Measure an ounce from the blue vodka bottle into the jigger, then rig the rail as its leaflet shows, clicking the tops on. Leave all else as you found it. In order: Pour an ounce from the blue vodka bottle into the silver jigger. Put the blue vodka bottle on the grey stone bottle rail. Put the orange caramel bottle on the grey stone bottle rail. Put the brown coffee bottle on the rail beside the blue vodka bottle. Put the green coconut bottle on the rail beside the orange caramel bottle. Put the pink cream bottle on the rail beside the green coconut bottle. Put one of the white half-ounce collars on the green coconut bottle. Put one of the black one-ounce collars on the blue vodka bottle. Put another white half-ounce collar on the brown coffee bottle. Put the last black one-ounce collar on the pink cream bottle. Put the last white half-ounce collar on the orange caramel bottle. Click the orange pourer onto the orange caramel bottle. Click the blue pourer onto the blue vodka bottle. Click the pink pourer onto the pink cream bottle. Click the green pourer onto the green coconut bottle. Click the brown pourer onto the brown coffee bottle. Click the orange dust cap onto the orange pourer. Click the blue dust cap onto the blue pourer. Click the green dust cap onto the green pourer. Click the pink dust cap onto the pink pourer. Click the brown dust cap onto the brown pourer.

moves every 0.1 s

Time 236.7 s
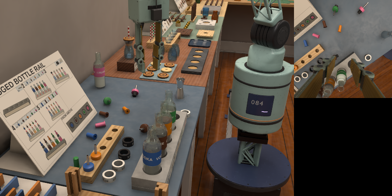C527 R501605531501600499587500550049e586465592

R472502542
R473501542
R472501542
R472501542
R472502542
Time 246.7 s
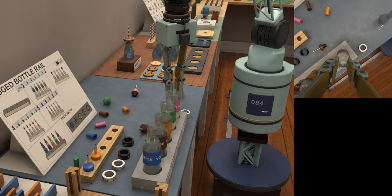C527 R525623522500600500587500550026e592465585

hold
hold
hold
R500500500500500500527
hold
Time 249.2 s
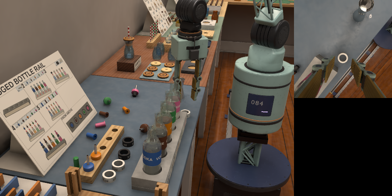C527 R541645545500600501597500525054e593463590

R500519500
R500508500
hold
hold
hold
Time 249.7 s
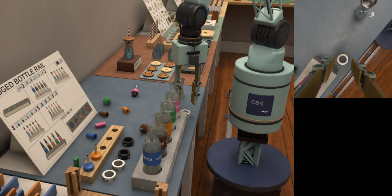C527 R541649545500600500597500525054e590465587

R500507500
R500514500
R499521499
R500523500
R500522500
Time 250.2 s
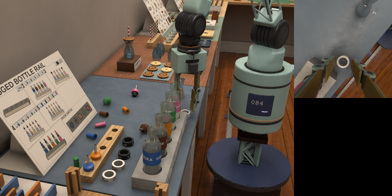C527 R541658544500600500597500525054e585469583

R500516500
R500508500
R500503500
hold
hold
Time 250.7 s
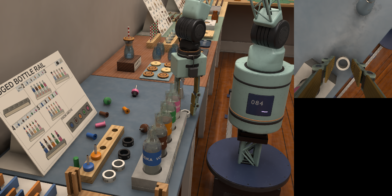C527 R541661544500600500597500525054e582472580

R500500500500500500475
hold
hold
hold
hold
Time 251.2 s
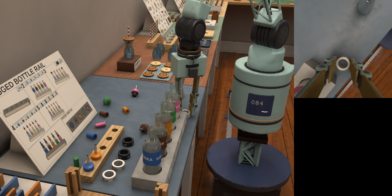C527 R541661544500600500597500525040e582472580

hold
R500495500
R500487500
R500474500
R500462500
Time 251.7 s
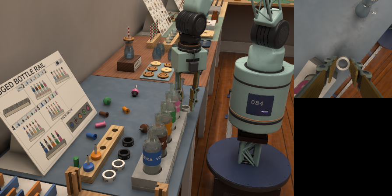C527 R541653544499600500597501525040e586469584

R500453500
R500450500
R500450500
R500450500
R498450496
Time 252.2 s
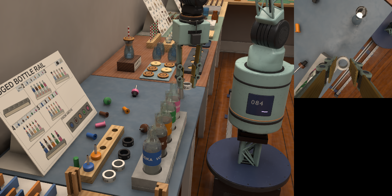C527 R541629544499600499597501526040e601457597

R496451491
R491456481
R486464471
R481475462
R479486457
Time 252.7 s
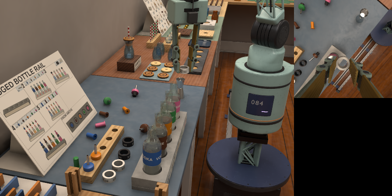C527 R534607531500600501597500525040e606455599

R477494454
R476499453
R477502454
R477504455
R482507463
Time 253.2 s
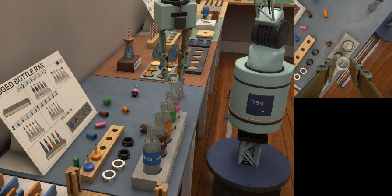C527 R522606507501600502597499525039e595465583

R488512476
R494513489
R498507496
R500502499
hold
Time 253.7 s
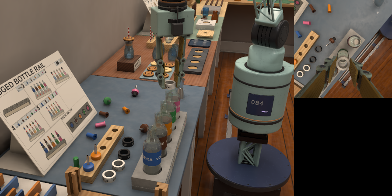C527 R520610503500600500597500526039e592468578

hold
hold
hold
R500503500
R500505500
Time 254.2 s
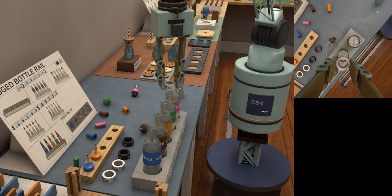C527 R520611503500600500597500525039e591469578

R500506500
R500505501
R500506501
R499506500
R499506499
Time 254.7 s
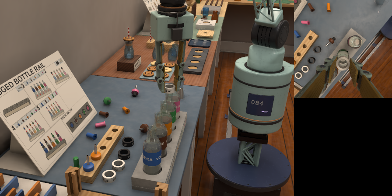C527 R520613503500600500597500525039e590469577

R500506500
R500506500
R500506500
R500506500
R500506500
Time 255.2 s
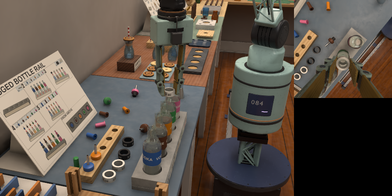C527 R520617503500600500597500525039e589470576

R500505500
R500505500
R500506500
R500506500
R500506500
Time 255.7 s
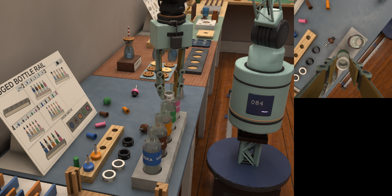C527 R520620503500600500597500525039e588471575

R500505500
R500506500
R500506500
R500506500
R500505500
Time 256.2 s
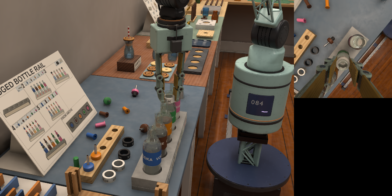C527 R520623503500600500597500525039e587472574

R500505500
R500505500
hold
R500500500
hold
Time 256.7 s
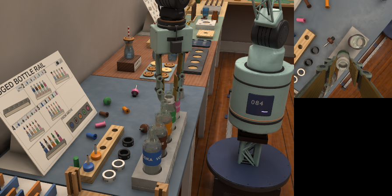C527 R520624503500600500597500525039e587473574

hold
hold
hold
hold
R500500500500500500522
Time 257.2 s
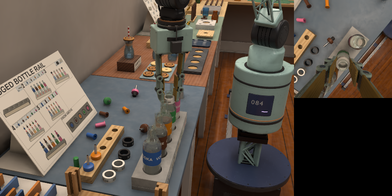C527 R520624503500600500597500525039e587473574

hold
hold
hold
hold
hold
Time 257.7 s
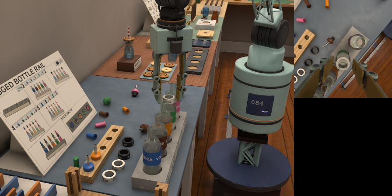C527 R520624503500600500597500525062e587473574

R500497500
R500490500
R500480500
R499468500500499500500
R494463498500495500500
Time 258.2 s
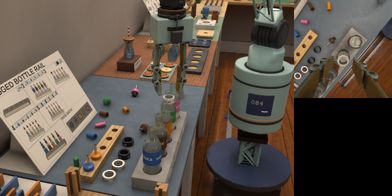C527 R520616503500600500597500526062e590470576

R484469496500487500500
R475483493501480500500
R472497492501477499500
R471505491501476500500
R470510492500476500500
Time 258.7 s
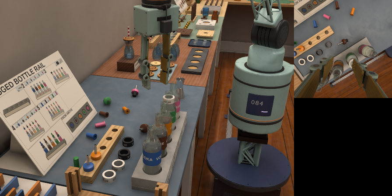C527 R506608499500600501579499561062e584473575

R471510492500476500500
R471512492499476501500
R471514491499476501500
R471517492499476501500
R471524492499478501500
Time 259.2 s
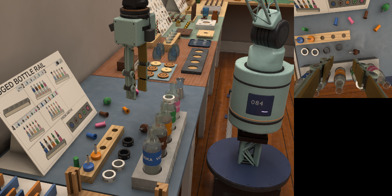C527 R492614495501600501549499587062e572484568

R475532493499480502500
R480540495499484502500
R488545497499490502500
R495547499
R499546500
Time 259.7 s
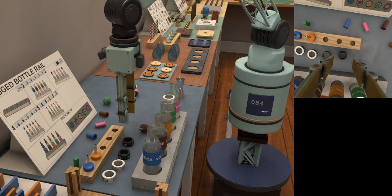C527 R483637493501600501526499596062e562496562

R500540500
R501531500500500501500
R500519500
hold
hold
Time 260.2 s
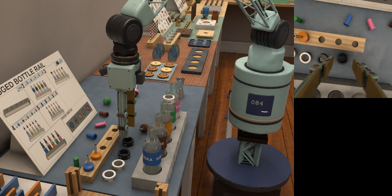C527 R483649493500600501526499597062e558501559

R501500500
hold
R500503500500500500492
R500508499
R500516499
